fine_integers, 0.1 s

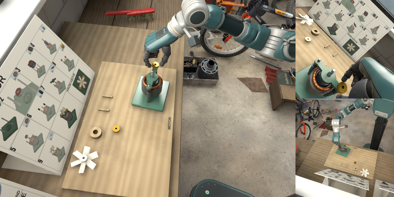R 526 -241 139, -1 1 -100, 89 45 0, 16, tips 13 25 124, 17 69 126, 7 45 70, -10 42 61, -22 41 56. Camera 365 280 721, 19 -53 -83, -93 -37 3
52632,-24075,13871,-16353,-26691,-123,1646,1328,2511,12446,1735,6850,12568,657,4463,6953,-982,4240,6143,-2201,4085,5573

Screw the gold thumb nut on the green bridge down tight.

52646,-24053,13879,-16351,-26691,-120,898,-102,3121,12447,3124,6232,12570,656,4460,6871,-983,4238,6109,-2162,4088,5497
